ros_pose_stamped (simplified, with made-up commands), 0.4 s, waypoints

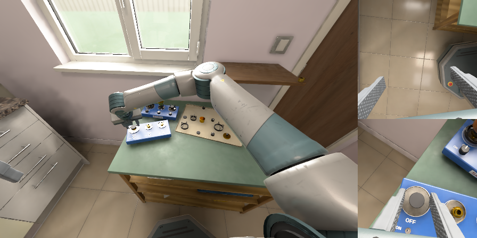R 649 172 854, 44 9 -89, 20 -98 0, 48. L 331 466 1025, 0 0 -100, 0 -100 0, 128. Base. Head -10 43. Camera 136 -10 1355, 71 -12 -69, -17 -99 0
right_pose: {position: {x: 0.6491, y: 0.1719, z: 0.8537}, orientation: {x: -0.968, y: -0.095, z: -0.231, w: 0.024}}
right_gripper: {position: 0.0482}
left_pose: {position: {x: 0.3310, y: 0.4665, z: 1.0251}, orientation: {x: 1.000, y: 0.000, z: -0.001, w: 0.001}}
left_gripper: {position: 0.1280}
base: {forward: 0.0000, left: 0.0000, turn_left: 0.000}
head: {pan: -0.168, tilt: 0.756}

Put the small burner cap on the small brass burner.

right_pose: {position: {x: 0.6404, y: 0.1181, z: 0.8857}, orientation: {x: -0.968, y: -0.095, z: -0.231, w: 0.025}}
left_pose: {position: {x: 0.3310, y: 0.4665, z: 1.0251}, orientation: {x: 1.000, y: 0.000, z: -0.001, w: 0.000}}
base: {forward: -0.0001, left: 0.0001, turn_left: 0.000}
